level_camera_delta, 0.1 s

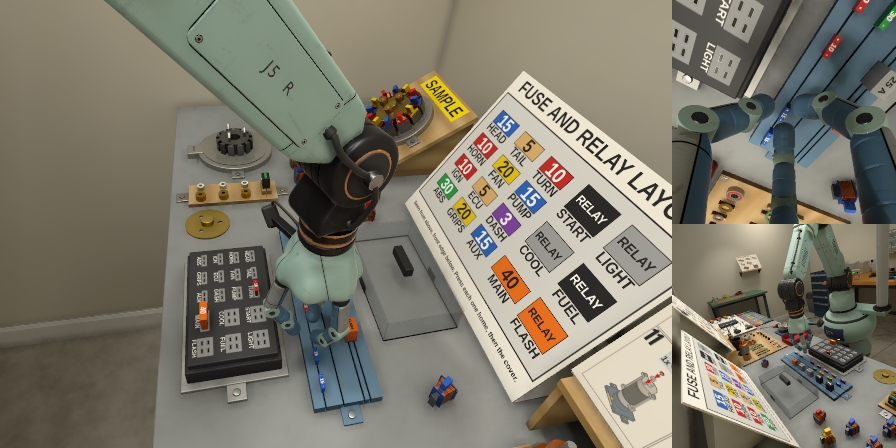R 6 457 324, -7 100 -1, 97 8 23, 17, tips 0 -17 147, 14 8 147, -14 8 147. Base. Camera 520, 6 66 75, 100 -9 0

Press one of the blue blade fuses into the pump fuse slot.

R514510487500500499501t500499500i500500500m500500500 B500500500
